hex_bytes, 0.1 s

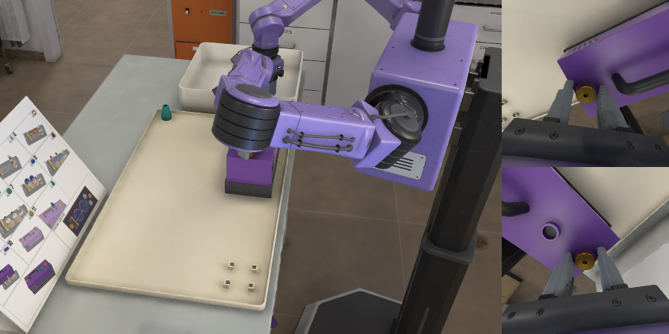R 51 742 1261, 0 100 0, -71 0 71, 37. L 16 743 1019, 0 100 0, 69 -1 73, 37. Base. Camera 1742, 1 62 79, 100 -2 0

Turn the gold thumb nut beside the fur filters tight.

8008008008008005689C77FB8018027FF80355E9C8800800800
